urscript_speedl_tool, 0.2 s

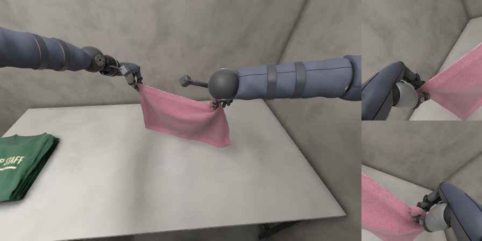R 132 366 454, 7 98 20, 31 -21 93, 1, tips 15 35 125, 23 50 126, 5 52 127, -13 47 122, -28 49 109. L -183 367 572, 9 98 19, -47 21 -86, 0, tips 17 -38 125, 22 -53 126, 8 -50 127, -12 -47 122, -28 -49 109. Base. Head 0 45. Camera 1494, 0 71 71, 100 0 0

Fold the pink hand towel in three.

speedl(in_tool([0.000, 0.000, 0.000, 0.00, 0.00, 0.00]), a=5) # right
rq_move(255) # right
set_thumb([0.000, 0.000, 0.000]) # right
set_index([0.000, 0.000, 0.000]) # right
set_middle([0.000, 0.000, 0.000]) # right
set_ring([0.000, 0.000, 0.000]) # right
set_little([0.000, 0.000, 0.000]) # right
speedl(in_tool([0.000, 0.000, 0.000, 0.00, 0.00, 0.00]), a=5) # left
rq_move(255) # left
set_thumb([0.000, 0.000, 0.000]) # left
set_index([0.000, 0.000, 0.000]) # left
set_middle([0.000, 0.000, 0.000]) # left
set_ring([0.000, 0.000, 0.000]) # left
set_little([0.000, 0.000, 0.000]) # left
set_base([0.000, 0.000, 0.00])
set_head([0.00, 0.00])
